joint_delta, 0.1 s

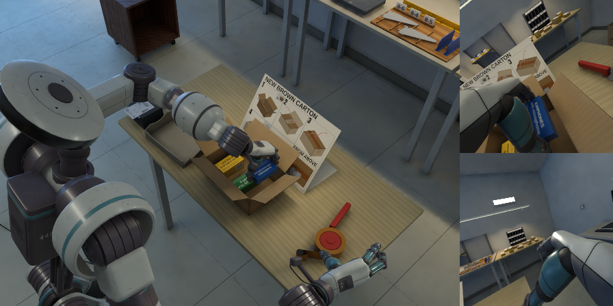R joints 6 32 50 127 59 -62 43, 532 -571 360, 70 45 -55, 67 -68 30, 119, tips 21 -14 152, 30 130 154, 6 130 155. L joints 91 24 -89 108 37 -86 85, 670 -87 152, -1 1 -100, -100 1 1, 93, tips 21 -2 153, 30 -115 154, 6 -116 154. Torso joints 515. Base. Camera -102 -838 1483, 42 51 -75, 76 -65 -1

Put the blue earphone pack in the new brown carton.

R500500500500500500500500t500500500 L497489497497495498507485t501483501i500511501m500504501 B500500500
